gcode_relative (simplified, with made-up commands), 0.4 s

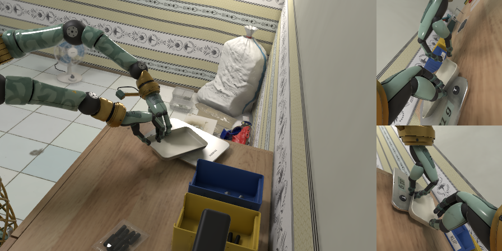R 590 103 62, 47 14 -87, 77 43 48, 15, tips 13 25 104, 18 51 105, 4 53 106. L 596 186 36, 36 -9 -93, -66 68 -32, 0, tips 13 -35 104, 18 -45 105, 3 -44 106. Camera 793 -697 621, -12 85 -52, 96 23 15

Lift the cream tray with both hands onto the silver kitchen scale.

T1 G91 G1 X-40.4 Y-37.7 Z38.2 A0.0 B0.0 C0.0 S36.5
T1 M100 (thumb) -0.2 -6.4 0.0
T1 M100 (index) 0.0 8.4 0.4
T1 M100 (middle) -0.2 8.0 0.0
T2 G91 G1 X11.0 Y7.9 Z0.9 A-0.2 B0.2 C9.3 S0.0
